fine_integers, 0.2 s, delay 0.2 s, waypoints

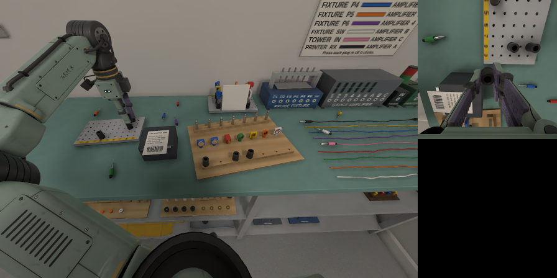R 748 157 121, -1 -1 -100, 99 -12 -1, 19. Base. Camera 235 -20 452, 69 -18 -70, -25 -97 0
74808,15652,12132,-23465,-20883,129,1900,0,0,0

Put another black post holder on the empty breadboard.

76573,19330,7532,-23590,-20764,-61,31,1,-1,0
